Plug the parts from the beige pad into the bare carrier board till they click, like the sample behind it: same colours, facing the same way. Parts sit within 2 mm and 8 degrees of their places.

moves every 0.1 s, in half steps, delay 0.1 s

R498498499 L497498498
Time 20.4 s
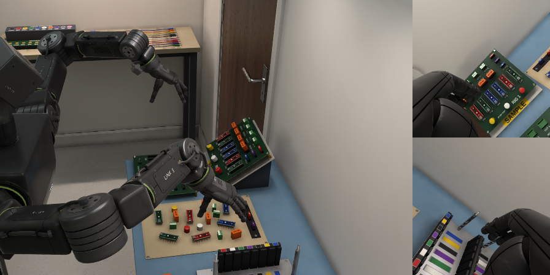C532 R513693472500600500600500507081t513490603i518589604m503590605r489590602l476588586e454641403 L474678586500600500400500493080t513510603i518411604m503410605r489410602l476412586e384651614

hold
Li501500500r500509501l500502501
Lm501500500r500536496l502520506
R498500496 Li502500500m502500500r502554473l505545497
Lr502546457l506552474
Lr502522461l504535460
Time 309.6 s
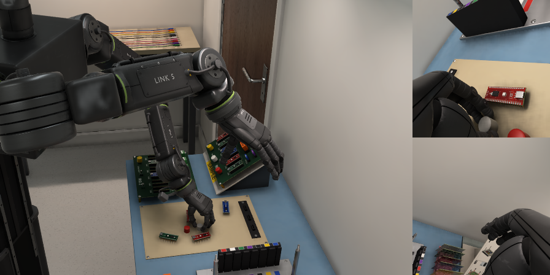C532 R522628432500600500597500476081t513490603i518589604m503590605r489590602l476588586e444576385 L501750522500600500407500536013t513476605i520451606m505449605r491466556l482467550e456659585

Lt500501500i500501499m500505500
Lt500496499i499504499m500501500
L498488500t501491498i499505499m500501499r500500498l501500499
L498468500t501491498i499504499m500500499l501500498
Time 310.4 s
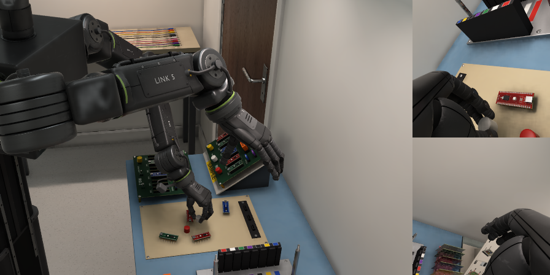C532 R522628432500600500597500476081t513490603i518589604m503590605r489590602l476588586e444576385 L499740525501600500407501536011t512475605i520452606m505450606r491467553l482467547e455652592

L417454598t501493498i499505498m500503498l500499499
L406474607t501492498r500499498
L402488613l500499499
L400496613l500500499
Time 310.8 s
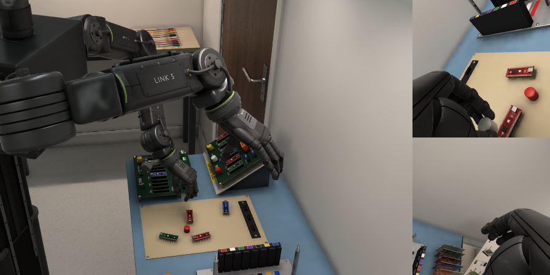C532 R522628432500600500597500476081t513490603i518589604m503590605r489590602l476588586e444576385 L485734542501600500406501535011t512475605i520453606m506450605r491466551l482466546e448639603

L400498615
L402500613
L402500613
L402500613
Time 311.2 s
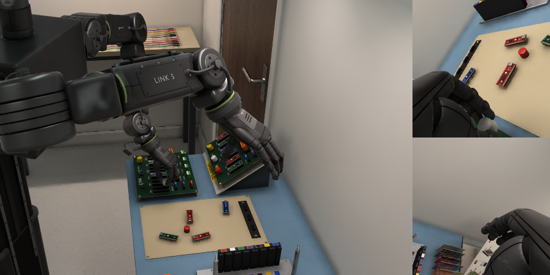C532 R522628432500600500597500476081t513490603i518589604m503590605r489590602l476588586e444576385 L470734560501600500407501535011t512475605i520453606m506450605r491466550l482466545e442628609

L404502609
L410510599
L428520580
L447530557
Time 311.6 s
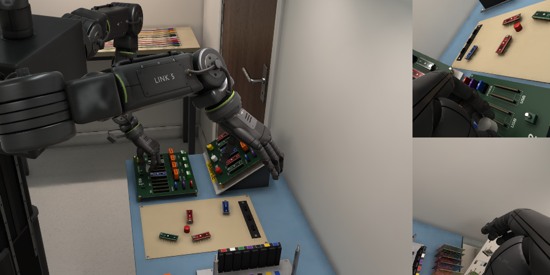C532 R522628432500600500597500476081t513490603i518589604m503590605r489590602l476588586e444576385 L456735577501600500407501536011t512475605i520453606m506450605r491466550l482466545e440622611

L468530534t503492498i499504499r500499499
hold
L492510506
hold
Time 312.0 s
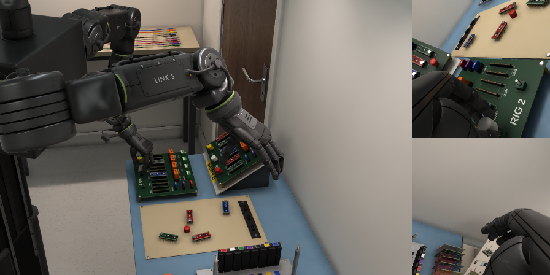C532 R522628432500600500597500476081t513490603i518589604m503590605r489590602l476588586e445576385 L452739581501600499407501536011t513475605i520452606m506450605r492465549l482466545e438625611

hold
hold
L498500500496500502500
L498502500492500504500
L498508500492500504500
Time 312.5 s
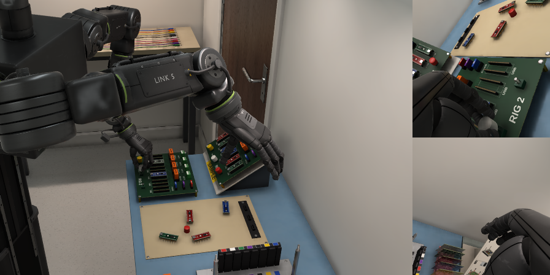C532 R522628432500600500597500476081t513490603i518589604m503590605r489590602l476588586e444576385 L452740581500600499407500536011t514475605i520452606m506450605r492465549l482466545e438625611

L498512500t500493498
L496510500
hold
hold
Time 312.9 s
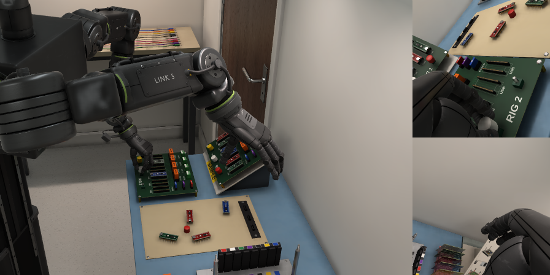C532 R522628432500600500597500476081t513490603i518589604m503590605r489590602l476588586e445576385 L452741581498600495407500536011t513475605i520452606m506450605r492465549l482466545e438627611

hold
Lt501494499i499504499m500502500
Lt500498500i500501500m500501500
Lt500501500i500499500m500499500
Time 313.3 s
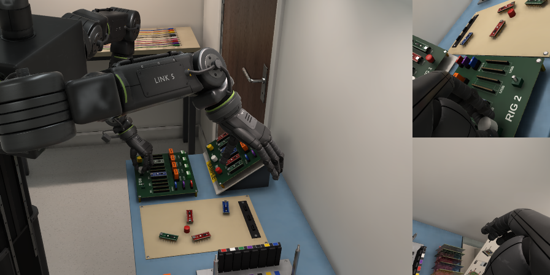C532 R522628432500600500597500476081t513490603i518589604m503590605r489590602l476588586e445576385 L452741581498600495407500536011t513475605i520452606m506450605r492465549l482466545e438627610

Lt500501500i500499500
Lt500502500i500498500m500498500
Lt500502500i500497500m500497500
Lt500505500i499494500m500495500r500500501l500500501
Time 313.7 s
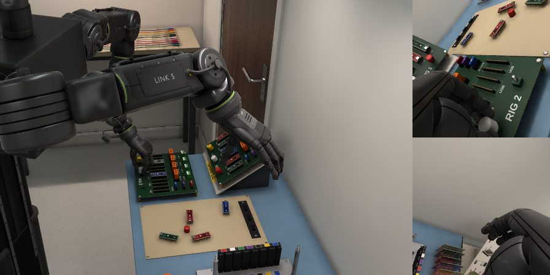C532 R522628432500600500597500476081t513490603i518589604m503590605r489590602l476588586e445576385 L452741581498600495407500536015t513477605i521450606m506448605r492465549l482466545e438627611

Lt500503500i499492499r500502502l501501502
Lt500500499i500495499r500501504
Lt500498500r500501504l501501502
Lr500500504
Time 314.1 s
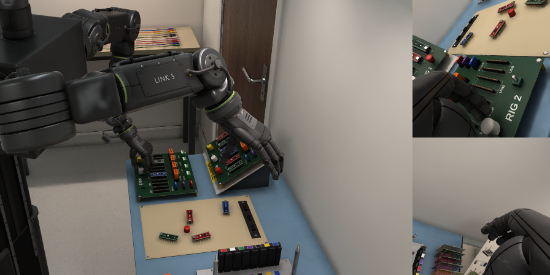C532 R522628432500600500597500476081t513490603i518589604m503590605r489590602l476588586e445576385 L452741581499600495407500536023t513480605i520444606m506444605r492466551l482467547e438627611

Lr500500502l500500501
L498498498l500500501
L498490498r500500501l500500501
L498482498l500500501
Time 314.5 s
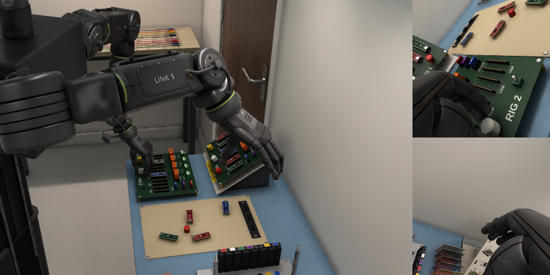C532 R522628432500600500597500476081t513490603i518589604m503590605r489590602l476588586e444576385 L452741581499600495407500536022t513478605i520443605m506443605r492466555l482467549e438626611

L500478498l500500501
L502478496502500500500
L508484492504500498500
L515490491506500498500
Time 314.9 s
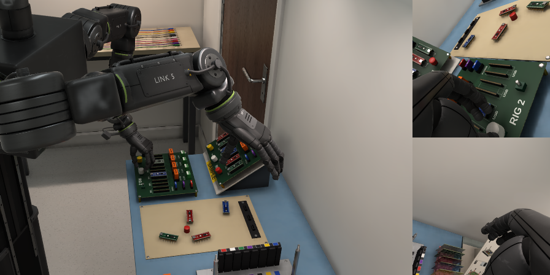C532 R522628432500600500597500476081t513490603i518589604m503590605r489590602l476588586e444576385 L452738581499600496407500536022t513478605i520443605m506443605r492466556l482467550e439623611

L517498489506500496500
L514502493506502496500
L510508495
L504512496
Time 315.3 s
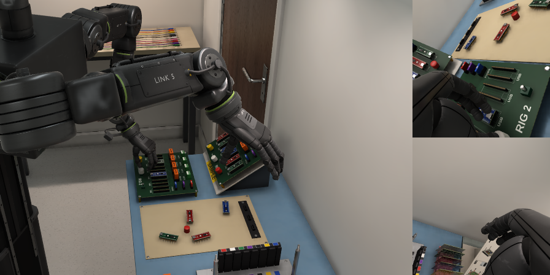C532 R522628432500600500597500476081t513490603i518589604m503590605r489590602l476588586e444576385 L455738580500600500407500536022t513478605i520443605m506443605r492466556l482467550e439624611

L500516498
L498516500
L498520502
L500524502
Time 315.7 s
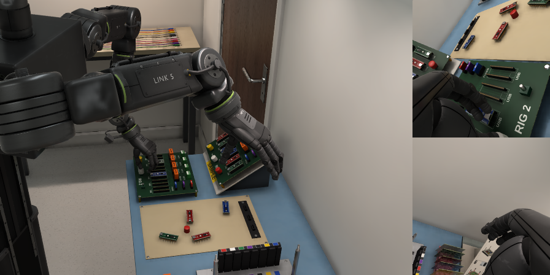C532 R522628432500600500597500476081t513490603i518589604m503590605r489590602l476588586e445576385 L455739580500600500407500536021t513478604i520443605m506443605r492466556l482467550e439625611

L500524502
Lt499501500
hold
hold
hold
